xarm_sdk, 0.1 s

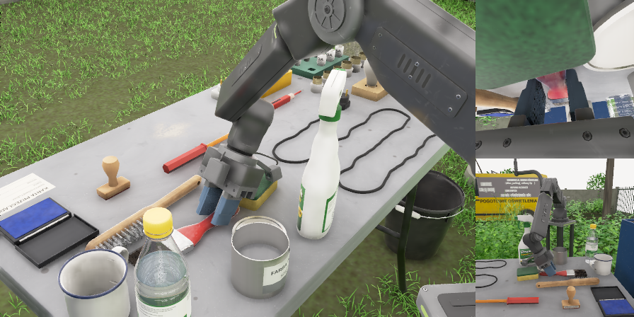R 415 292 22, -32 38 -87, -76 -65 0, 28. Camera -252 322 544, 85 -9 -52, -9 -100 3
arm.set_servo_cartesian([415.4, 291.9, 22.5, 179.9, 30.0, -49.7])
arm.set_gripper_position(252)

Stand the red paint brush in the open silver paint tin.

arm.set_servo_cartesian([415.4, 291.9, 26.5, 179.9, 30.0, -49.7])
arm.set_gripper_position(5)
